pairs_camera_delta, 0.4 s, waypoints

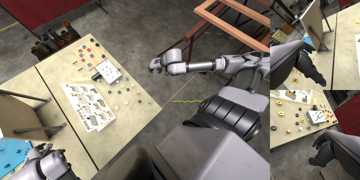R 158 -141 691, 27 25 93, -90 -28 34, 38, tips 15 20 124, 23 73 126, 5 73 125, -11 40 66, -27 38 60. L -441 314 480, 0 32 95, 99 16 -6, 96, tips 15 12 123, 26 -105 124, 5 -106 125, -16 -106 122, -40 -102 103. Base. Camera 842, 0 -31 -95

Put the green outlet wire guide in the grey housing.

R: position x=+24 y=+69 z=+50 rotation rx=-5.2 ry=-3.4 rz=-16.5 grip=-18 thumb thumb_x=+0 thumb_y=+16 thumb_z=-3 index index_x=+0 index_y=-9 index_z=-2 middle middle_x=+0 middle_y=-9 middle_z=-2 ring ring_x=+0 ring_y=+0 ring_z=-2 little little_x=+0 little_y=+0 little_z=+0 | L: position x=+0 y=+0 z=+0 rotation rx=+0.0 ry=+0.1 rz=+0.1 | base forward=+0 left=+0 turn_left=+0.0
